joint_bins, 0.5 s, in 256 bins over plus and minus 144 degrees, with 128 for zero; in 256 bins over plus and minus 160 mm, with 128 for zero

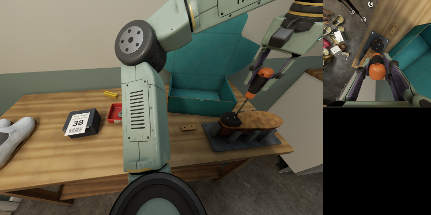R joints -10 122 60 92 55 112 141, 506 -309 308, 3 -2 -100, 86 51 1, 31. Torso joints 618. Base. Head -4 46. Camera 236 -5 498, 69 -5 -72, -7 -100 0

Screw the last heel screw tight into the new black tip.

127 129 129 129 127 126 74 46 129 128 128 128 128 128
